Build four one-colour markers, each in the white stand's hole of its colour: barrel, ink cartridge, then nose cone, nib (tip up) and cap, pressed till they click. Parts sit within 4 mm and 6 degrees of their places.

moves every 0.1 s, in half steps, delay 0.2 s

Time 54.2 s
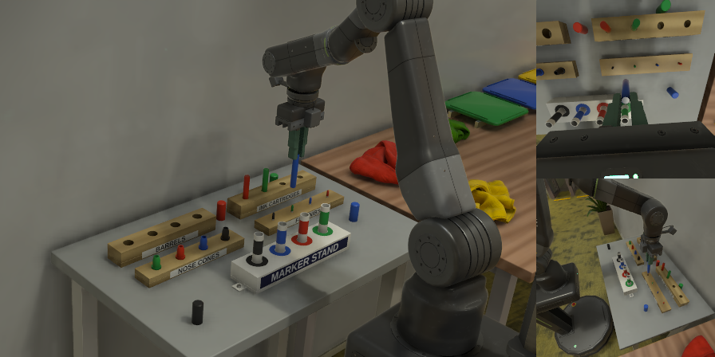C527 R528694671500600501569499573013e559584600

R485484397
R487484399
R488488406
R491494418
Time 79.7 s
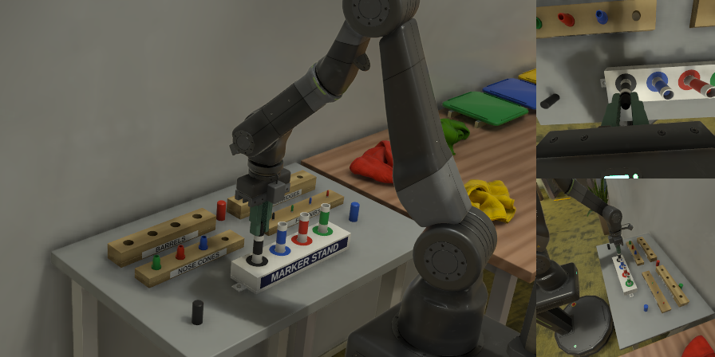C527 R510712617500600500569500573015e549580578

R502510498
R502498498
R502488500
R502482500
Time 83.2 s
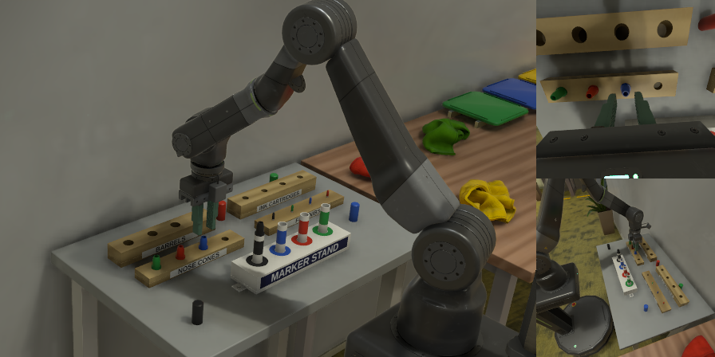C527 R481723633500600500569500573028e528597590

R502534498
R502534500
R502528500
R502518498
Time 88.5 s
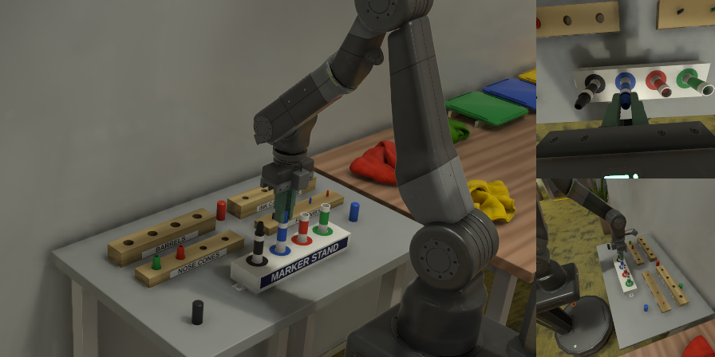C527 R522710629500600500569500573015e556579583

R502500498
hold
R502508498
R502514498500500500513
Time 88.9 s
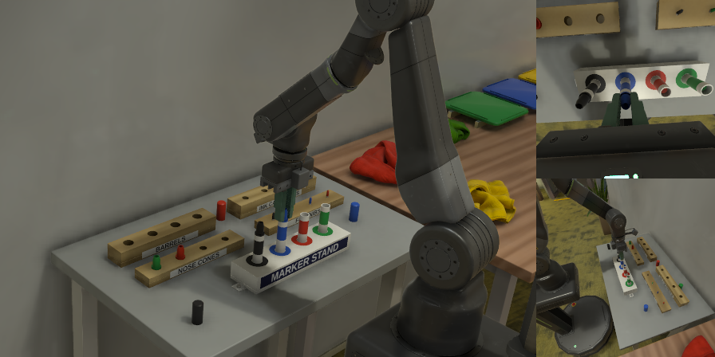C527 R522710629500600500569500573015e556578583

R500510500
hold
hold
R502500498
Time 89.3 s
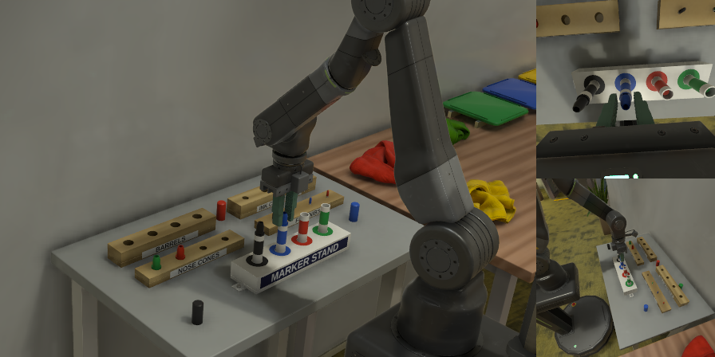C527 R522712629500600500569500573028e554579584

hold
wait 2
R502484498
R498468498
R486452496
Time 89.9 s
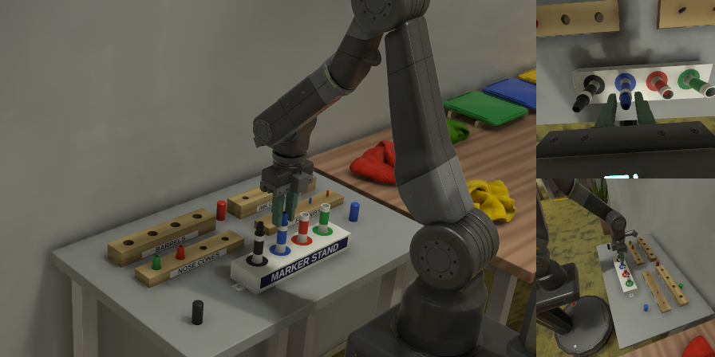C527 R522711629501600500569500573028e555579583

R471450494
R443472491
R417504487
R407524488
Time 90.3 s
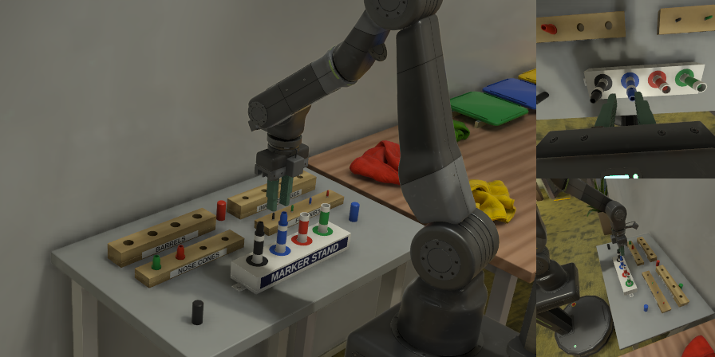C527 R517702628500600500569500573028e558577579

R409530488
R411530486
R411530484
R411534486
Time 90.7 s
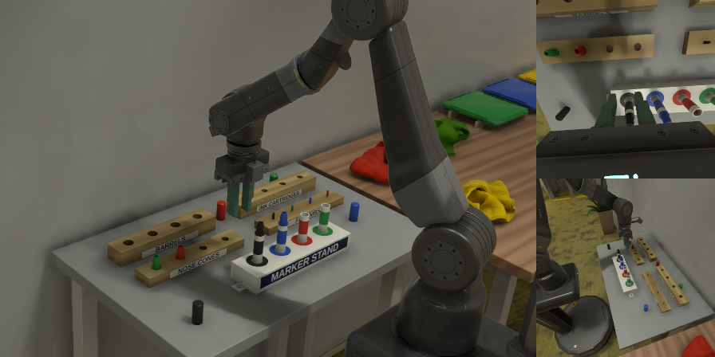C527 R494708625501600500569499573028e542584581

R415536487
R427540488
R443540491
R466534496
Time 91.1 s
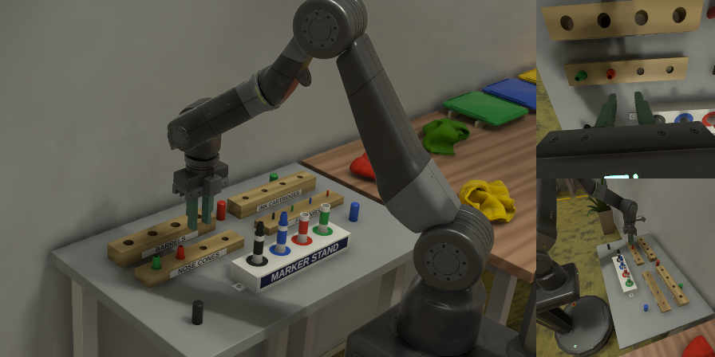C527 R477715623501600500569499573028e531591582

R486526498
R498514500
hold
hold
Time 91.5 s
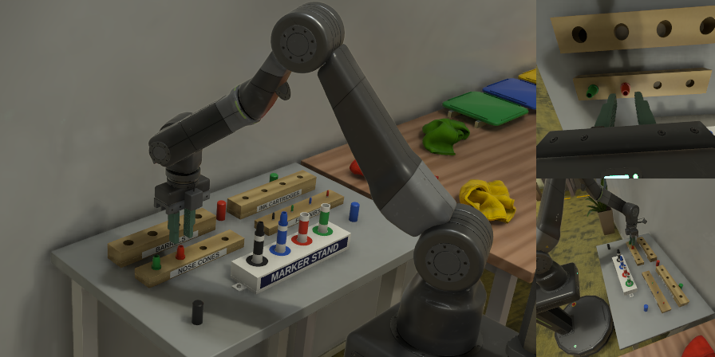C527 R470723622501600500569500573028e522598583

hold
hold
R502510498
R502524498
R502532500
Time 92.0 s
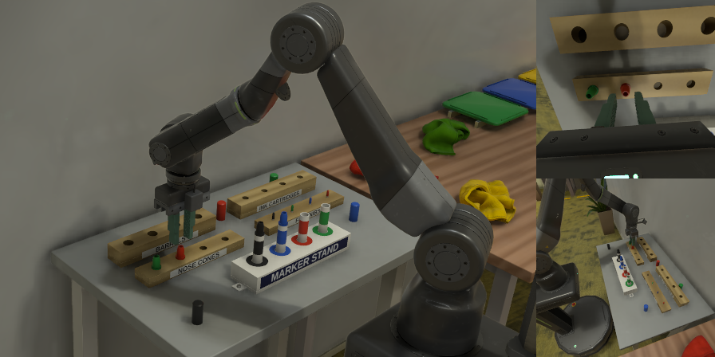C527 R470723622500600500569500573028e523598583

R502534500
R502528500
R502518500
R502508500
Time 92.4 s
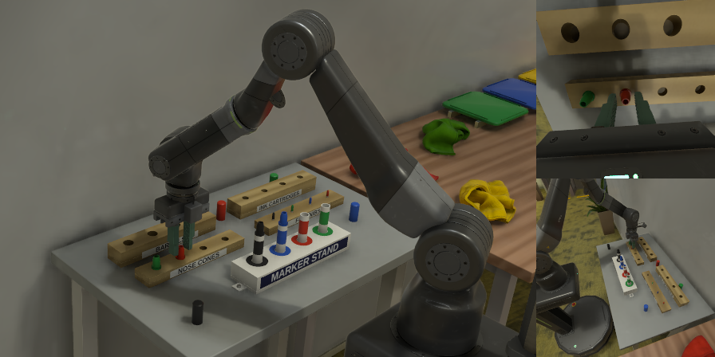C527 R470730622501600500569500573028e519602584

hold
R502498498
R502498498500500502481
hold
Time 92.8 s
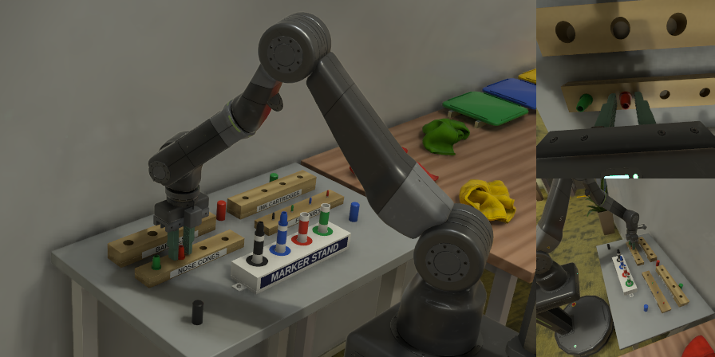C527 R470732622501600500569500573028e518603585

hold
hold
hold
R502498500500500500494
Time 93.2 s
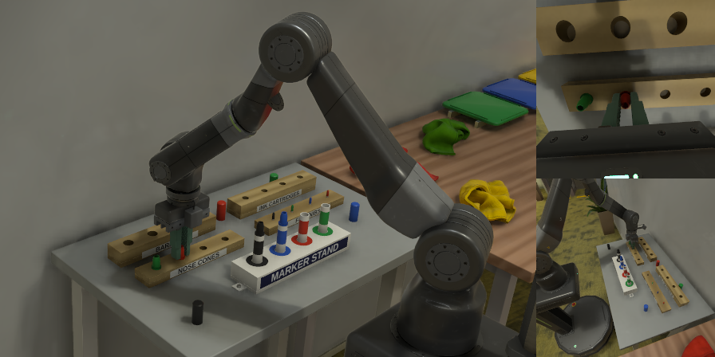C527 R470732622500600500569500573015e518603585

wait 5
R502482500
R504464501
R514440502
R529426508
R554428515
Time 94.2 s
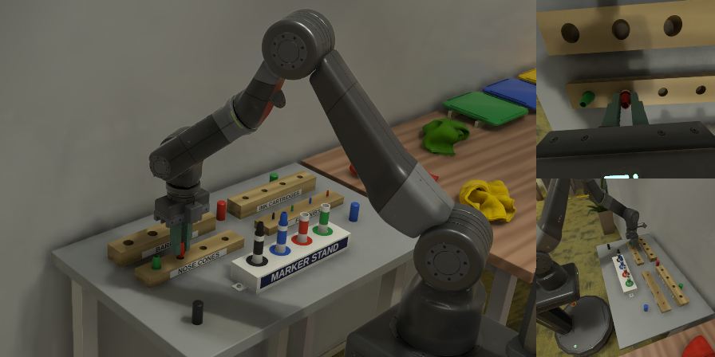C527 R471727622500600500569500573015e522599584

R578440522
R591454528
R597464529
R597468527
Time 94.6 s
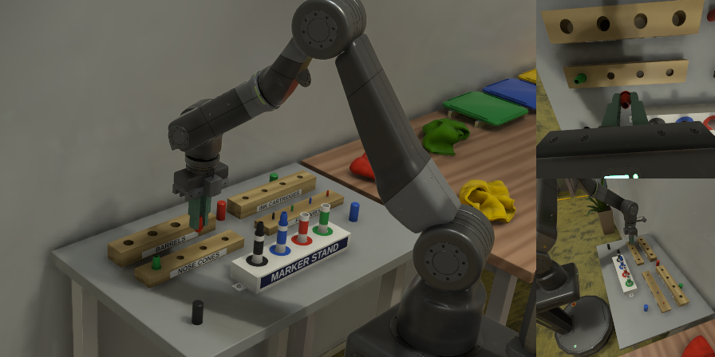C527 R481714625499600500569501573015e533590583

R597468527
R597468529
R597470529
R597472529
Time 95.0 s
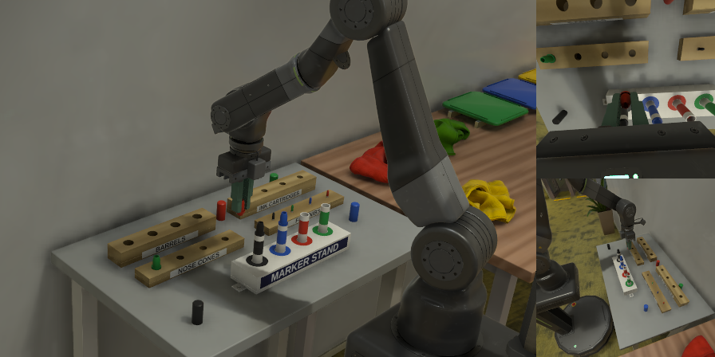C527 R505705632499600499569501573015e551580584

R597478527
R588498524
R572516519
R543526514
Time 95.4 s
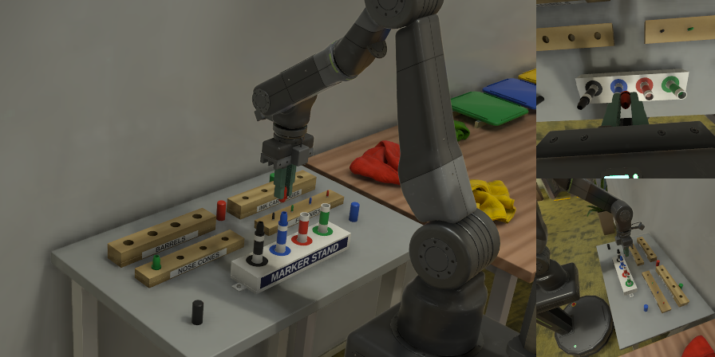C527 R524700638499600499569501573015e561577583

R517528506
R506518501
hold
hold
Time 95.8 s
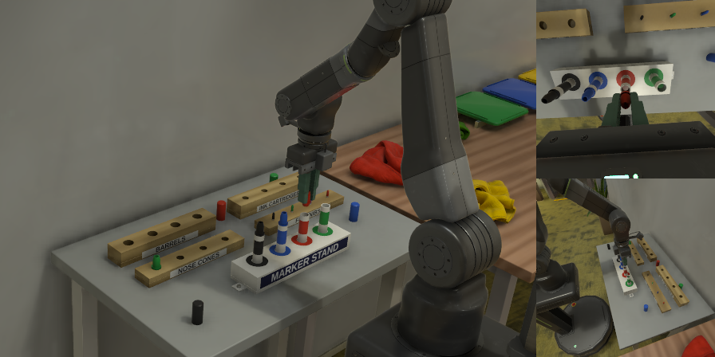C527 R535705641500600499569501573015e563577587

hold
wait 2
R498500498
hold
hold
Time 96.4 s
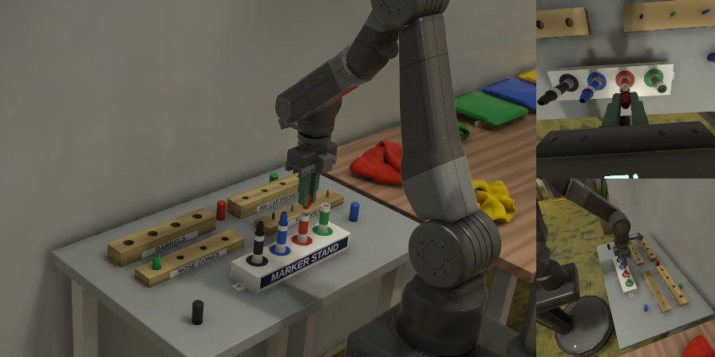C527 R535706641500600500569500573015e562578587

hold
R503508496
R503518496
R500518498
R500512498
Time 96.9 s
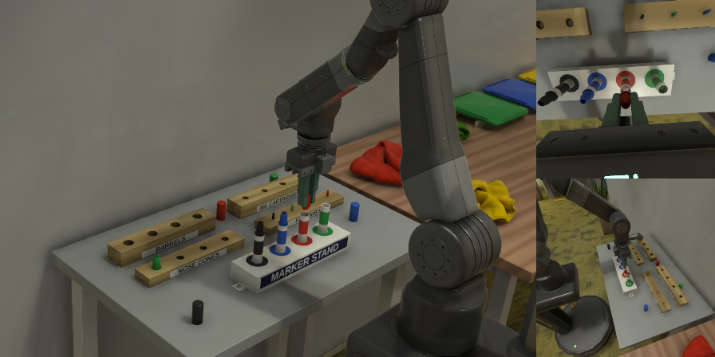C527 R535707641500600500569500573015e562578588

R502512498
R502514500
R500516500
R500518498
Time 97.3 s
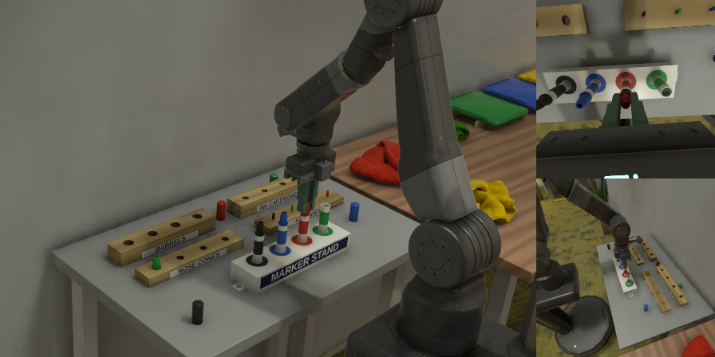C527 R535711641500600500569500573015e560579590

R502522498
R502526498
hold
hold
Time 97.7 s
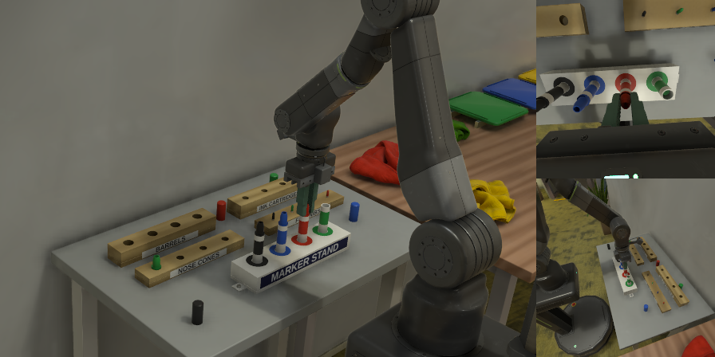C527 R535712641500600500569500573015e559580591

R501512496
R503500496
R502490498
R502484498
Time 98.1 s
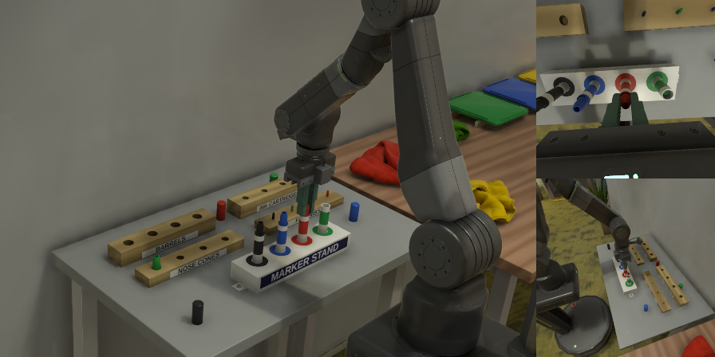C527 R534712641500600500569500573015e559580591

R500486498
hold
hold
R502498498
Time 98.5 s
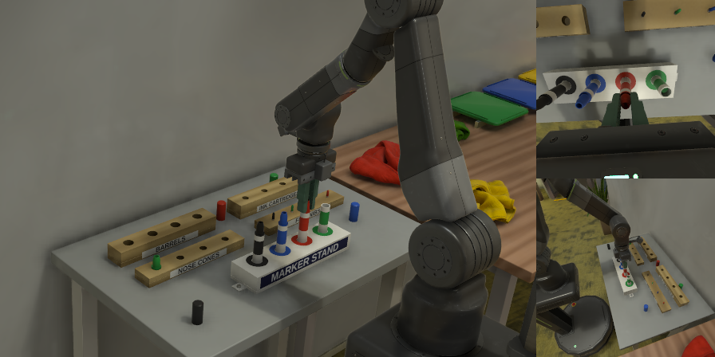C527 R535710641500600500569500573015e560579589

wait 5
R502508498
R502514498500500500513
R502510498
hold
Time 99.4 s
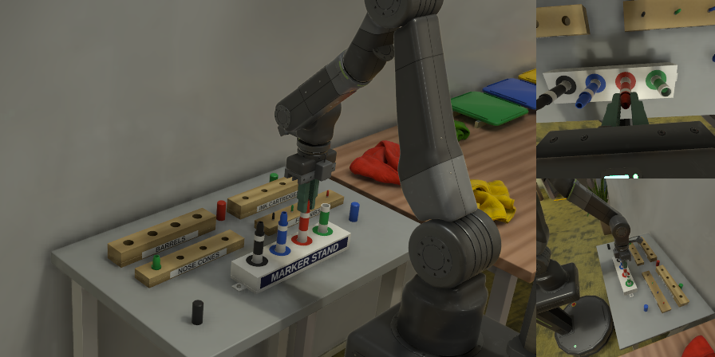C527 R535711641500600500569500573015e560579590

hold
hold
hold
R500484498
R498466498
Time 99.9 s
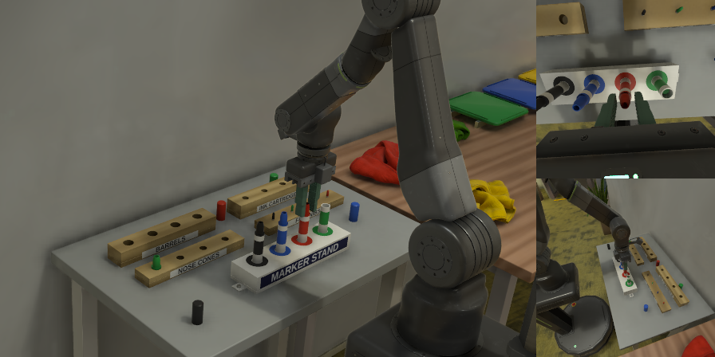C527 R535712641500600500569500573028e559580591

R485450492
R464446483
R437468472
R416498465
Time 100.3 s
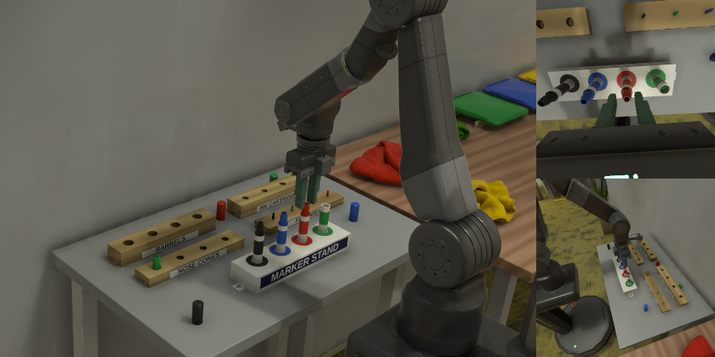C527 R533705640500600500569500573028e562577586

R406514462
R406520462
R408522462
R408522462
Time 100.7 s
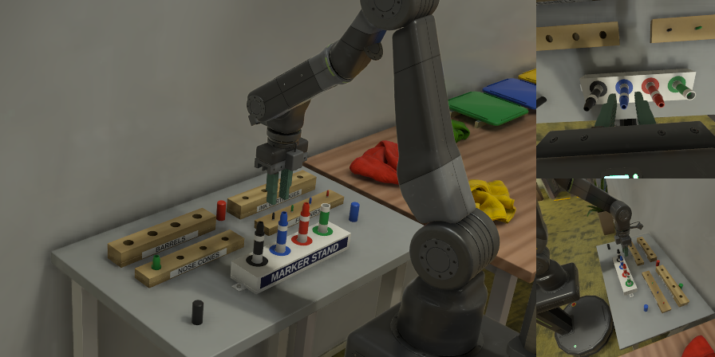C527 R516703633500600500569500573028e556578582

R408522462
R408522462
R408520460
R408520460
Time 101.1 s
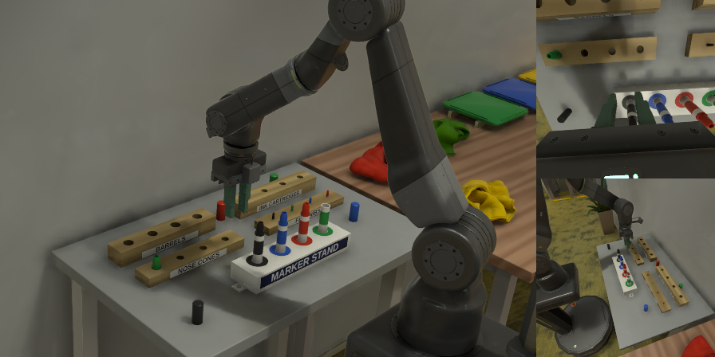C527 R495708625500600500569500573028e543584581

R410524462
R414526465
R424530468
R437536474
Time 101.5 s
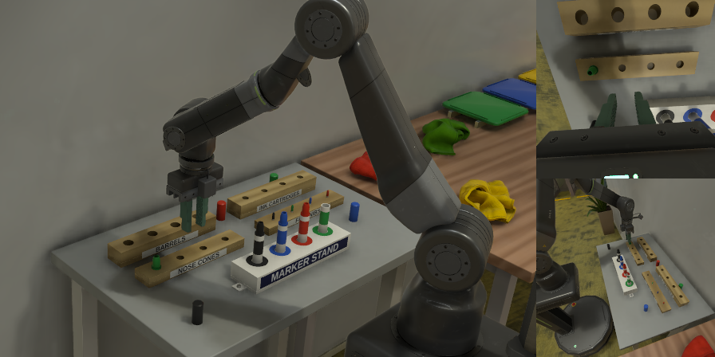C527 R472714616500600500569500573028e527593578

R460534483
R483526492
R498512498
R502502500
